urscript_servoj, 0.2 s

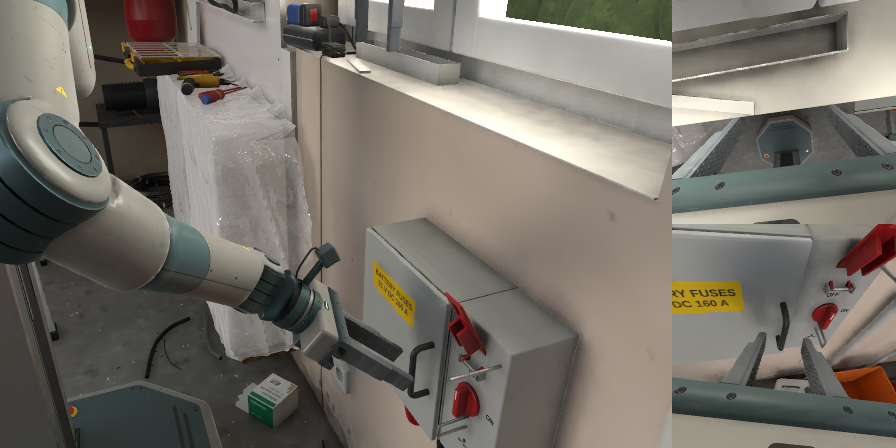R joints -12 73 -40 112 -23 -45 107, 472 -551 830, 76 -21 -62, -26 -96 1, 53. L joints 97 1 -81 67 93 -101 68, 656 -84 1222, 0 0 -100, 0 -100 0, 128. Torso joints 842. Camera 135 -1107 1369, 35 83 -43, 92 -39 1
servoj([-0.2044, 1.2815, -0.7008, 1.9515, -0.4069, -0.7767, 1.8593]) # right
rq_move(149) # right
servoj([1.6968, 0.0087, -1.4115, 1.1713, 1.6253, -1.7662, 1.1795]) # left
rq_move(0) # left
set_torso([0.842])

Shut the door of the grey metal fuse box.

servoj([-0.3255, 1.3911, -0.6909, 2.1026, -0.4804, -0.8836, 1.9843]) # right
rq_move(137) # right
servoj([1.6969, 0.0084, -1.4118, 1.1700, 1.6249, -1.7659, 1.1784]) # left
